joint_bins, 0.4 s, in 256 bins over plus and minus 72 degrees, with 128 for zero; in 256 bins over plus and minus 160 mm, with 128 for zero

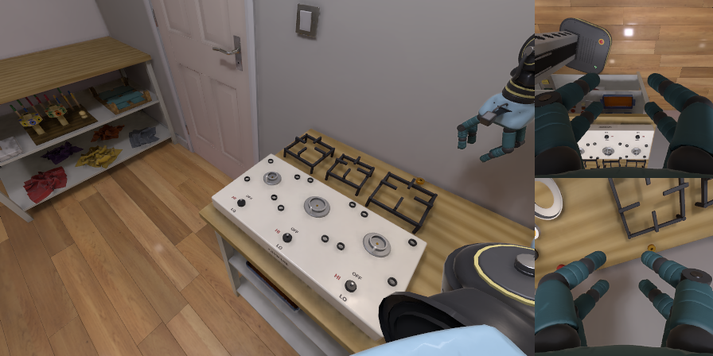R joints 64 107 -60 75 -88 94 149, 271 -703 258, 0 -8 -100, 100 1 0, 36, tips 19 -26 131, 19 26 131, -19 25 131, -19 -26 131. L joints 115 70 -75 129 -57 113 86, 305 238 370, 0 0 -100, 94 33 0, 49, tips 19 33 131, 19 -33 131, -19 -33 131, -19 33 131. Torso joints 738. Base. Head -29 46. Camera 123 -42 614, 61 -33 -72, -48 -88 0

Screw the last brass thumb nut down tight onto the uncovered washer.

129 130 127 129 129 127 127 81 128 128 128 128 128 128 128 128 128 128 128 128 129 129 129 130 130 128 129 114 128 128 128 128 128 128 128 128 128 128 128 128 128 158 123 137 128 128
